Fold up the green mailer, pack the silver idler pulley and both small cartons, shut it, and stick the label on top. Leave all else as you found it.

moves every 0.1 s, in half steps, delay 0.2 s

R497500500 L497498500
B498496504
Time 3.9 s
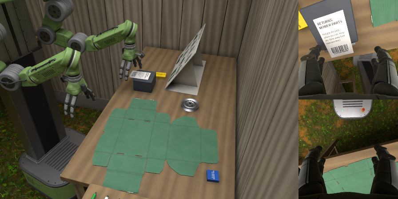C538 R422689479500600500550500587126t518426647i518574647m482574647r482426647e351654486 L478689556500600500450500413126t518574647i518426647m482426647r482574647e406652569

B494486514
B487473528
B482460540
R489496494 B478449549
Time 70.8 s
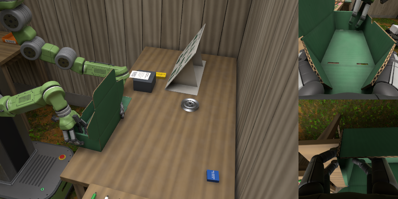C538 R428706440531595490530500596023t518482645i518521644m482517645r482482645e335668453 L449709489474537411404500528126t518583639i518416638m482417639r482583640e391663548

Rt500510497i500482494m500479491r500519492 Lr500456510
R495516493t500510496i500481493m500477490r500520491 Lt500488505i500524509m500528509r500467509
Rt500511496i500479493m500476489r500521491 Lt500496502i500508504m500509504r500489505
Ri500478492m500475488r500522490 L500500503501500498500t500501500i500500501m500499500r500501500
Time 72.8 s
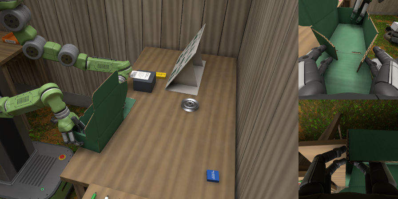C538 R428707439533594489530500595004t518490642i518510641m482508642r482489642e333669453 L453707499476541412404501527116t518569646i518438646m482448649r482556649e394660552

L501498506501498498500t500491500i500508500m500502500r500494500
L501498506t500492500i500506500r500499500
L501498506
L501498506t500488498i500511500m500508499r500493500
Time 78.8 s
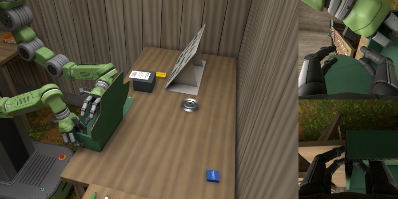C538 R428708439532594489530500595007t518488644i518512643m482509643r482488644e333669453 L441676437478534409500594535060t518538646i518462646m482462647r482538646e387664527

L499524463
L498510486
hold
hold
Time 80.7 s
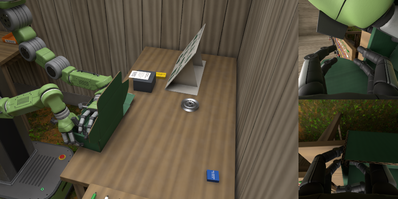C538 R427708439532594489530500595008t518489644i518512643m482508643r482487645e334670453 L442685427480534408509594532047t518525645i518462646m482462647r482520644e389664523

L498504506t500524503r500535503
Rm500497499r500512495 L497464513t500523504i500504500m500504500r500533503
Rr500513495 L496436530t500526501i500499500m500498500r500536500
Rr500509497 L493426541t500519499i500497500m500496500r500530497
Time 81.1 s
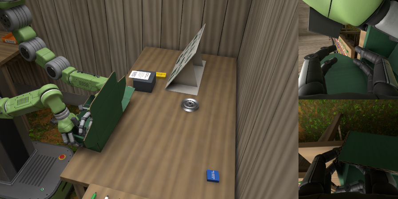C538 R427708439532594490530500595008t518489644i518512643m482508643r482486645e334670453 L442684427480534408509594533054t518532646i518462646m482462647r482530646e388663523

Rm500493497r500507498 L495444532t500501499r500508499
L496476515t500491500r500488501
L498494503500502500500r500481501
Lt500493500
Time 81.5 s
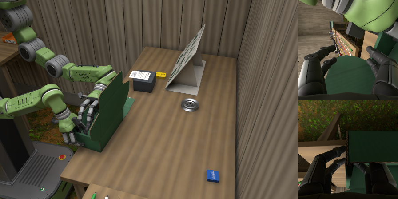C538 R428708439532594490530500595007t518489644i518512643m482510644r482488644e334670453 L442673434479534408508594533075t518551647i518460646m482460647r482560645e387662526

Lr500492500
hold
hold
R499500502t500508497i500488495m500484493r500517493 L499492530500502500500i500501500m500501500
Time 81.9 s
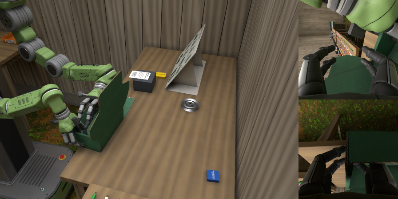C538 R428708439532594490530500595007t518489644i518512643m482510644r482488644e333670453 L442673434478534409508594533066t518541647i518460646m482459647r482542646e387662526

R502498501500502503500t500517491i500475486m500472483r500529483 L499486558500504500500t500493499i500510499m500510499r500490499
R503498502499502504500t500519490i500472484m500469480r500532481 L498484576500506500500t500498500i500502500m500502500r500498500
R505496504499502504500t500513493i500480489m500476486r500524487 L497490577503506500500t500493499i500509499m500509499r500490499
R503496505501502506500t500504498i500494497m500492497r500508497 L497498577506502499500t500501500i500497500m500498500r500502500
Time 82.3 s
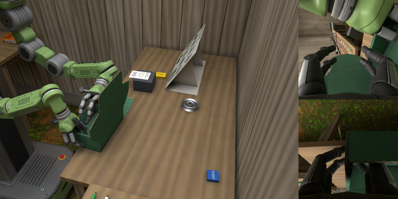C538 R428708439531595489531501595004t518491643i518510643m482509643r482489644e335670453 L442671443477535409509594533056t518537646i518465646m482464646r482536646e387663530

R503496502501502506500t500499500i500502500m500501500r500499500 L498506576507500498500m500498500
R503498502501502506500t500498500i500502500m500502500r500498500 L498512576510498497500
R503498502499502504500t500500499m500501500r500501500 L498514576510498497500i500498501
R503498502499502504500t500500499i500501500r500499500 L498514576511496499500
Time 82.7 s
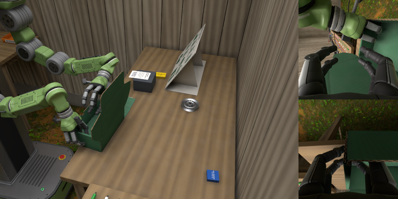C538 R429708439527596489532502595008t518488644i518512643m482511644r482487644e338669453 L442672458477539411510592538059t518538646i518463646m482463646r482537646e384664537

R503496502499502504500t500497500i500504500m500503500r500497500 L498514576510496497500
R502496501501502506500t500489502i500510502m500512502r500489501 L498514576510498497500
R502498501t500491503i500506502m500510502r500493501 L498516573510498497500
R503498502499502504500t500489503i500511503m500512502r500490502 L498516573511496499500
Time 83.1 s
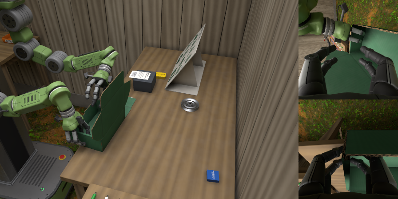C538 R430708440523597488533503594015t518485644i518516643m482514644r482484645e340667453 L442675474481545413511589544060t518538646i518462647m482463646r482538646e381665543

R503498502501502506500t500490501i500511502m500511501r500490501 L498514573511496499500
R505498504501502508500t500492501i500509501 L498514573510498497500
R507502503503500510500t500498500i500503500m500503500r500497500 L500514574510498497500
R509504505501500511500t500496500i500505500m500505500r500495500 L501516572510498497500
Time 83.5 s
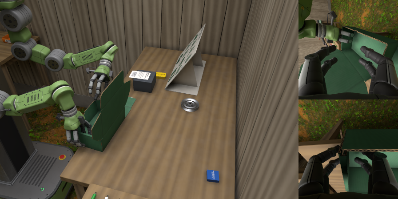C538 R430707440519597488534504594040t518472646i518528646m482528646r482472646e344666453 L442678489484552416511586551060t518538646i518462647m482463646r482538646e378665548

R509502505503500510500t500494500i500507500m500507500r500493500 L501520572510496500500
R508500506503502510500 L502522571510498500500
R506502505503502510500t500498500i500502500m500502500r500498500 L505524571510498497500
R509502505501500511500t500495500i500505500m500506500r500494500 L509526569510498497500
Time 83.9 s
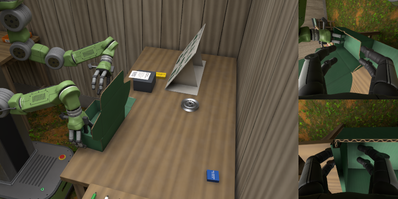C538 R432708441513599490534505594050t518467646i518533646m482532646r482468646e348664452 L443682502486557419510582556060t518538646i518462647m482463646r482538646e377665551

R509502505501500511500t500494500i500506500m500506500r500494500 L510528567508498499500
R509502505503500510500 L512528566508498499500
R507504503503500510500 L512528566510498497500
R507502503504500511500 L509530566510498497500
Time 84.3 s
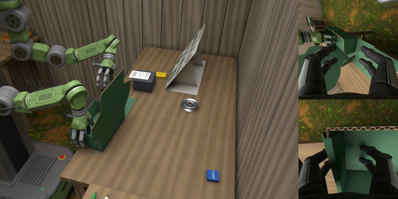C538 R434709442504600491534507594062t518461646i518539646m482539646r482461646e356660452 L445689518488562422510579561060t518538646i518462647m482463646r482538646e378664556

R507502503503502510500 L509530566508500499500
R503506502501502506500 L510530567508498499500
R499512502500500503500 L510528567510498497500e517488521
R497512500 L509530566511498499500e515484522
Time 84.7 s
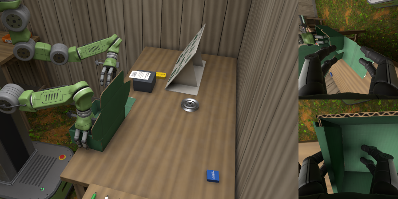C538 R436710443497600493534508594064t518460646i518540646m482540646r482460646e361657452 L448695532489566426510575566060t518538646i518462647m482463646r482538646e380663560

R497516498i500501501m500501501 L510526562510498497500e517486521
R497516498i500502501m500502501 L506518538e512494514
L503506512503500500500
Rm500503501
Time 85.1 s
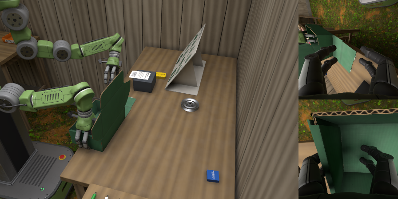C538 R436710444498600494534507594063t518460646i518539646m482539646r482460646e361657452 L450701544491570429510571569060t518538646i518462647m482463646r482538646e383660564

R495516496i500503501 L500500497
Ri500504502m500504502
Rm500504502
Ri500504502m500505502 L501498496
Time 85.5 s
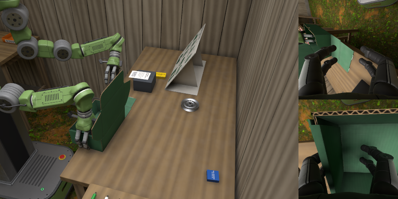C538 R436710443498600494534506594064t518460646i518539646m482539646r482460646e361657451 L450701544490571430510571570060t518538646i518462647m482463646r482538646e383660564

hold
L501500496
Ri500505501
Rm500506501
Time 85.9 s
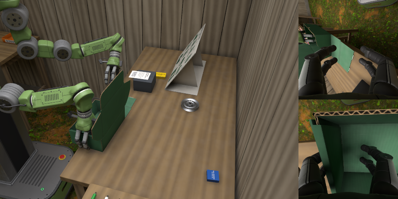C538 R436710443498600495534506594064t518460646i518540646m482539646r482460646e361657451 L450701544491571430510571570060t518538646i518462647m482463646r482538646e383660564

hold
R500510500i500504501m500505501 L501496493501496506500t500506501i500494500m500494501r500506501
R506500502499502502500 L501490483500490516500m500493501
R507494501t500505500i500496500m500496500r500505500 L503486474500486523500i500494500m500494500
R502492497 L502486471500484526500t500502500
R497492495498500499500t500505500i500496499m500495499 L500484472500484526500
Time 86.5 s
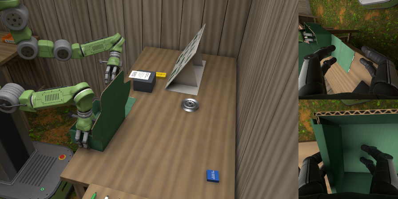C538 R437710443498600495534505594066t518460646i518542647m482541647r482460646e362656451 L451700542489570429502571570069t518543647i518458647m482457647r482543647e384658563

R494494495501500498500t500504500i500495500m500495500r500504500 L497484472499484527500
R494496495t500505500i500491500m500491500r500509500 L497482472497484526500
R495498493503500500500t500505500i500489500m500490500r500505500 L500484472498484524500
R496500492t500505500i500495500m500495500r500504500 L502486471498482524500
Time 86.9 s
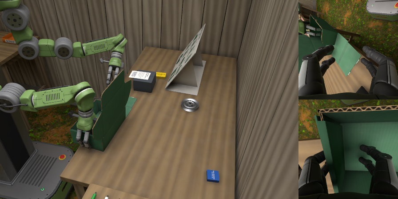C538 R437709443498600495534505594054t518466647i518536647m482535646r482465646e362656451 L451697536484567428480570569072t518544647i518456647m482456647r482544647e386654562

R496498492501500498500t500505500i500495500m500496500r500504500 L502486471500484526500
R496498492501500498500t500503499i500496499m500496499 L501486473500484526500
R495498493504500498500t500511497i500483495m500483495r500517496 L498486473500484526500
R495498493t500504500i500496500m500496500r500503500 L498488473497482526500
